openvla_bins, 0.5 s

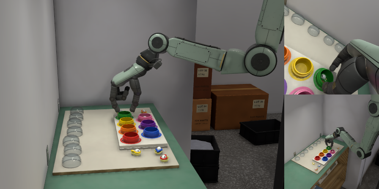R -63 47 1312, 0 96 27, -100 0 -2, 19, tips 19 29 149, 20 83 150, 8 53 88, -13 48 79. Base. Camera 464, 1 -96 -27

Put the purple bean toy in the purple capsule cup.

126 121 146 127 179 144 46 128 127 128 128 129 128 128 128 128 128 128 128 128 128 128
